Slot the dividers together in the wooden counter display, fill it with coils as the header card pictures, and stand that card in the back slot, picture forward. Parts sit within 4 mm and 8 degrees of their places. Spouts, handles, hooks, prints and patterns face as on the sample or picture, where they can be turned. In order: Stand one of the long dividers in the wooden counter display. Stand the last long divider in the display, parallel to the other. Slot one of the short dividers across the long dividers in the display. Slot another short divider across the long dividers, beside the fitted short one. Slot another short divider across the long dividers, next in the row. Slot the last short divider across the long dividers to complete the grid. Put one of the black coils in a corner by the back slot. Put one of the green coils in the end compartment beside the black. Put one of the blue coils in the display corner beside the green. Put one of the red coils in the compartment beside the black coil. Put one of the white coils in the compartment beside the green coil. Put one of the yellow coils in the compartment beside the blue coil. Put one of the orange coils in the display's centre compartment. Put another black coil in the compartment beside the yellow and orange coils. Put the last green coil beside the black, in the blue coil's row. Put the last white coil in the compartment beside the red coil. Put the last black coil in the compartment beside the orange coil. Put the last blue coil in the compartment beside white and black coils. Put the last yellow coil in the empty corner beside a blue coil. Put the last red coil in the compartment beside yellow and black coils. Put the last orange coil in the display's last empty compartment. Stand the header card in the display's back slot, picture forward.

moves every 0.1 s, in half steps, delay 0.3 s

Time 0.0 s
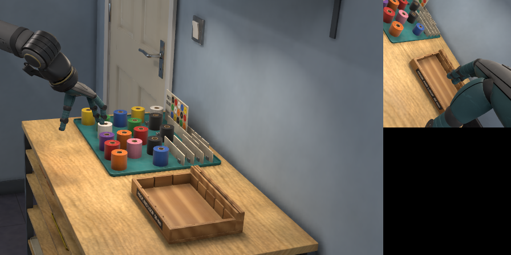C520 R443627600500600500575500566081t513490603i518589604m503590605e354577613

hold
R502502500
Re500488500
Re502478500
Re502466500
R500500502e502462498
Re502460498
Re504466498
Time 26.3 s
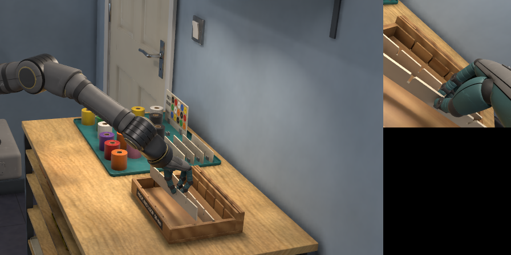C520 R500675621501599513592494539000t513533604i518545605m503546605e410610637

R500498502
R501498504
hold
hold
R499500502t500505499
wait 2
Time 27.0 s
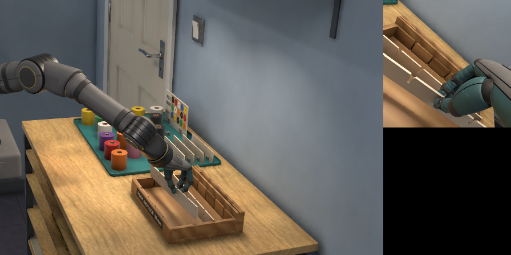C520 R500675621501599513592494539000t513533604i518545605m503546605e410609637

R500500500498504500500
R502500500499508502500
R502502500499512502500
R502502500499512502500
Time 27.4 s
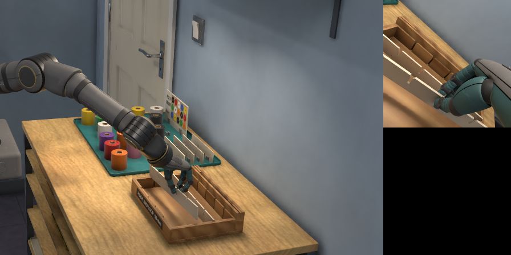C520 R500675621501599513592494539000t513533605i518545605m503547605e410609637

R502506500
R500510500498504500500
R500510500
hold
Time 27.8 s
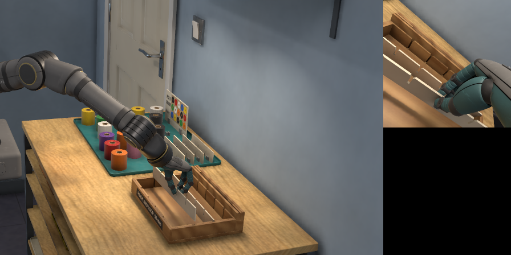C520 R500676621500599512594495533000t513533605i518545605m503547605e410608638

hold
hold
R500500502500502502500
R500502502501502504500
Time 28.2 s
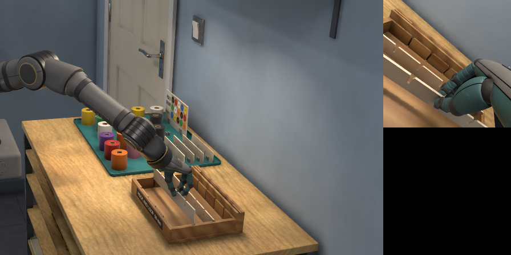C520 R500677621500599512594496532000t513533605i518545605m503547605e410608638

R500506502
R500510500503500503500
R500508500
hold
hold
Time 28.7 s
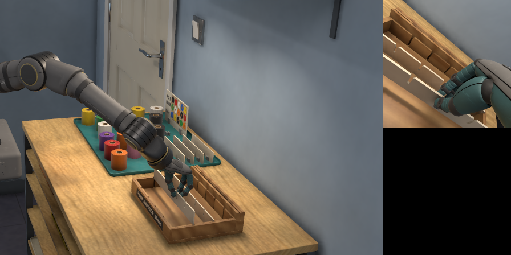C520 R500678621499599512595497532000t513533605i518545605m503547605e411609638

hold
R500512500
R500526500
R500536500
R500536500
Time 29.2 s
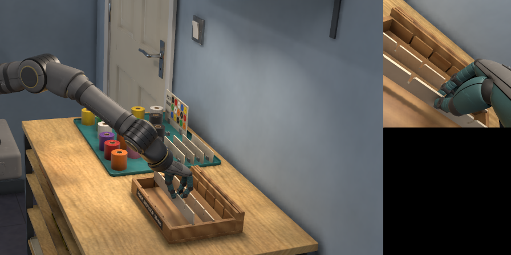C520 R500679621498599513595497532000t513533605i518545605m503547605e411610638

R500526500
hold
hold
hold
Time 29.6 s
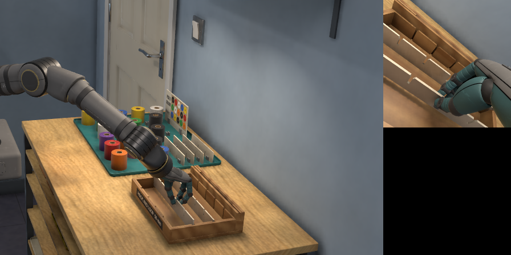C520 R500684621498599513595498532000t513533605i518545605m503547605e412612637

R500500502t501502499i500498499
Rt500499500i500499500m500499500
Ri500501500m500501500
Rt500499500i500502500m500502500
Rt500498500i500503500m500503500
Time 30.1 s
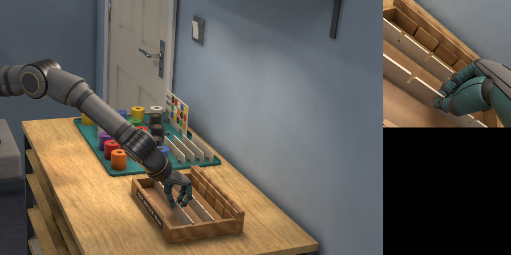C520 R500685621498599513595497532000t513533605i518545605m503547605e412613637

Rt500497500i500503500m500504500
Rt500495500i500506500m500505500
R500498500m500503501
hold
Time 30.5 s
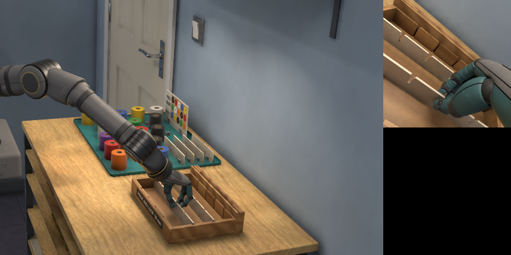C520 R500685621498599513595497532005t513531605i518547606m503549605e412613637

hold
R500478502
R501452504
R506434532502500500500
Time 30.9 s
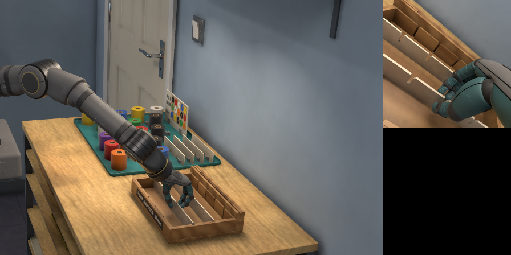C520 R500685621498599513595497532014t513526605i518552605m503553606e412613637

R511436569502498500500
R518456607503498497500e498448552
R521476631505496495500
R523490638505496495500
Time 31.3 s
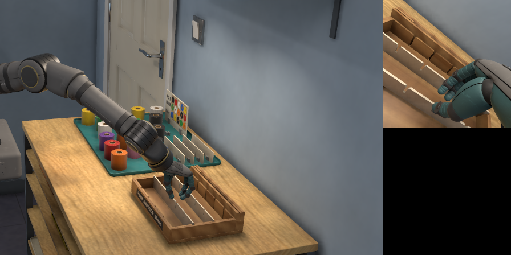C520 R501677625498599514595497532014t513526605i518552606m503553606e411607640

R524496642505496495500
R524498642505496497500
R524498642505496495500
R522498643505496495500
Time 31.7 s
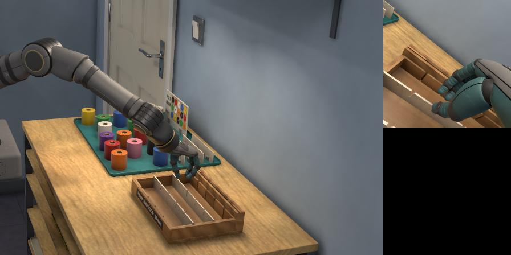C520 R505674647501599516594494534014t513526605i518553606m503553606e411601649

R522496643505496495500
R524496642505496495500
R524496640505498495500
R524498640505498495500
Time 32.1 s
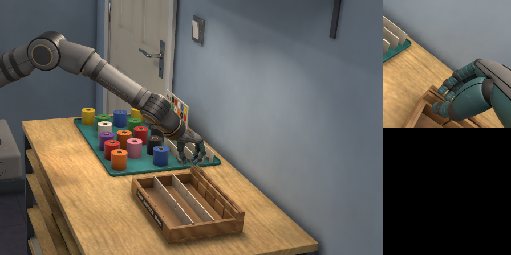C520 R508674669503598519593490535014t513526605i518553606m503553606e412599656

R524498640505496495500
R524498640505496495500
R524498642507496494500
R524502640507496494500
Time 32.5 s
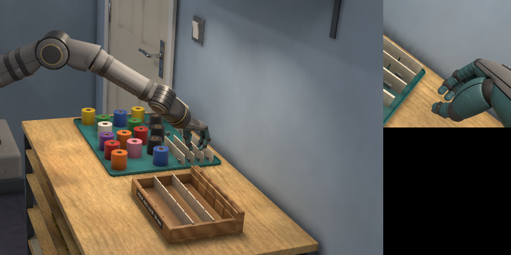C520 R513673696506597522592487537014t513526605i518553606m503553606e415602668

R525508636
R518526611505498495500
R512544575
R505544536
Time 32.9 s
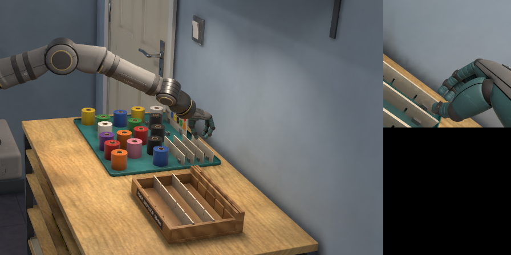C520 R517673716507597525591483538014t513526605i518553606m503553606e417608677

hold
R501510504
hold
hold
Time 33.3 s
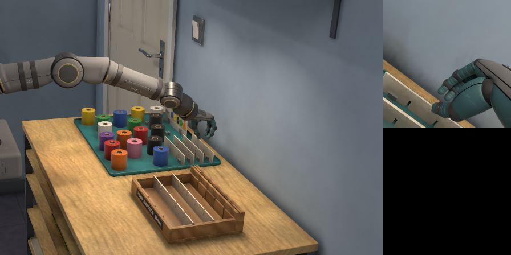C520 R519679729509596526590481539014t513526605i518553606m503553606e419620684

hold
hold
hold
R499498496
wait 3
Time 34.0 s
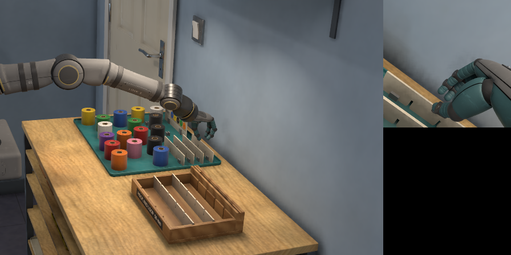C520 R519680729509596526590481539014t513526605i518553606m503553606e419621684

R504514499
R506528501t500504500i500497500m500496500
R504540501t500506500i500494500m500494500
R502538500t500506500m500494500
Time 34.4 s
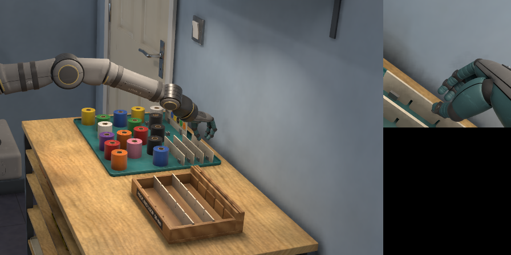C520 R519680729509596527590481539014t513526605i518553606m503553606e419621684

R500526500t500506500i500494500m500494500
Rt500506500i500494500m500494500
Rt500503499i499498499m500499499
Rt500504498i499498498m501499498
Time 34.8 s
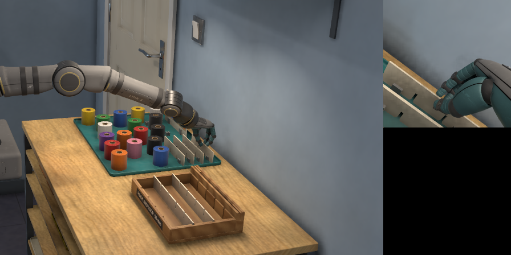C520 R519686729509596526590481539003t513532605i518547606m503547606e420626684

hold
hold
hold
hold
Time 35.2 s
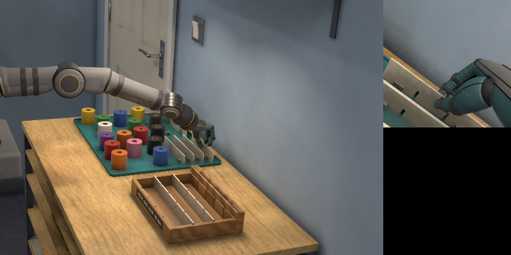C520 R519687729509596527590481539000t513533605i517546605m503545605e420627684

R500476498
R500450498
R501418494
R498404484500506502500
R496418450500518502500
R491444414501532504500
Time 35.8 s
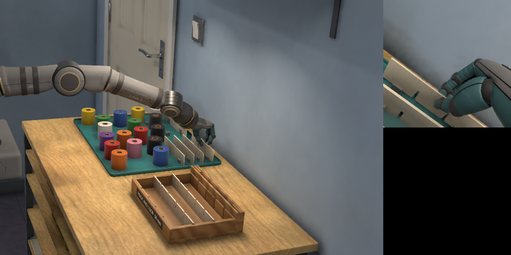C520 R519684729509596526590481539000t513533604i517546605m504545605e419624684

R489472385501542504500
R488486373501546506500e470424485
R487492371501548504500e473440490
R489494371501548504500
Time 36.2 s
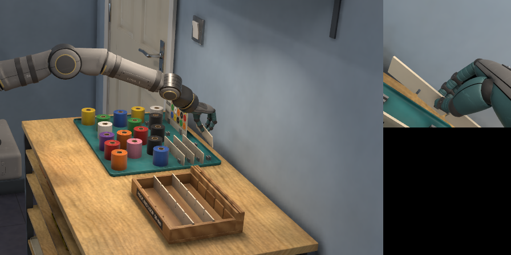C520 R519671723511596526593481531000t513533604i517546605m504545605e417611683

R489496371501550504500
R489496371501548506500
R487496371501548506500
R488496373501548504500
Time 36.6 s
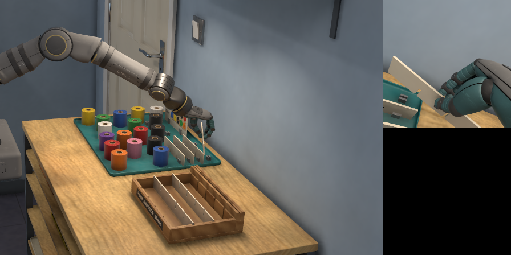C520 R517669699516596523599484501000t513533604i517546605m504545605e411598680

R488496373501548504500
R490496373501548504500
R490496373501548504500
R490498373501548504500
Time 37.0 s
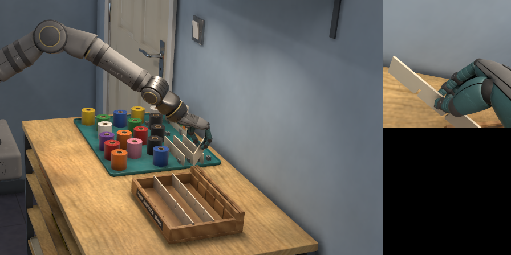C520 R515668680518596520596487476000t513533604i517546605m504545605e409596680

R490496373501548504500
R490496373501548506500
R490496373501548506500
R490496373501548504500
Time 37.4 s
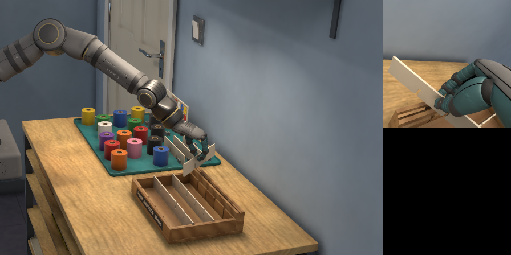C520 R514668658521596516586489450000t513533604i517546605m504545605e410597681

R490496373499548504500
R490496373499548504500
R490502375501548504500
R490510383501546504500
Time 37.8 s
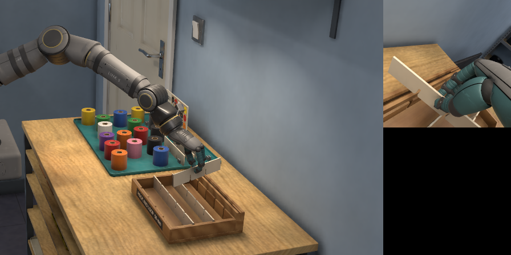C520 R512667636522597511569492428000t513533604i517546605m504545605e413602680

R492532416500534502500
R495546452
R498542482
R501522496500502500500
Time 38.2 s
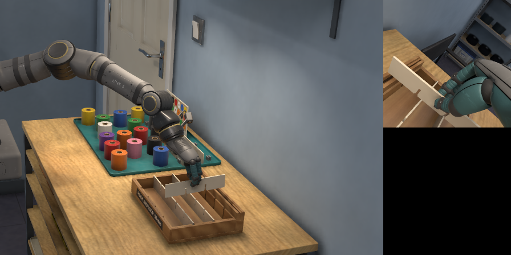C520 R510667615522597505547494412000t513533604i517546605m504545605e418611673

hold
R500500500
hold
hold
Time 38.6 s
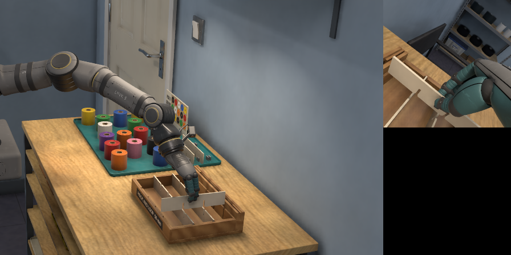C520 R510674609522598503540494408000t513533604i517546605m504545605e420617670

R502504501500496500500
R505508503498492500500
R507512502499490502500
R507512502499490502500
R505510503
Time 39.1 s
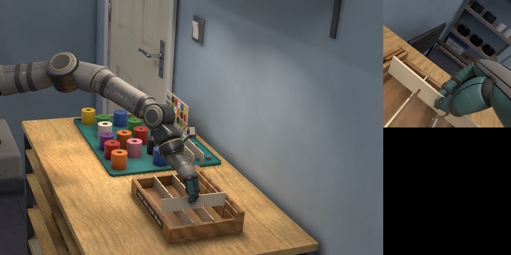C520 R510674609521598503540494409000t513533604i517546605m504545605e420617670

R502510501
R500512502
R500516500
hold
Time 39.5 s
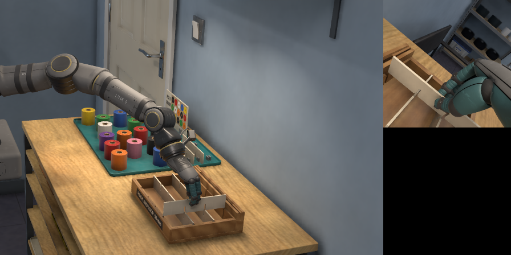C520 R511676609520598504545494411000t513533604i517546605m504545605e421618669

R500508500
hold
hold
hold
